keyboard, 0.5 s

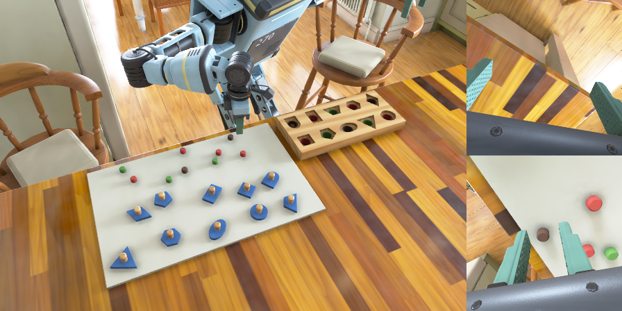R 17 779 826, 0 100 0, 11 0 -99, 33. L 629 607 1238, 0 100 0, 73 0 69, 110. Base. Camera 853, 0 74 67, 100 0 0

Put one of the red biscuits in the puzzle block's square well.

R> a113 f1 s35 q3
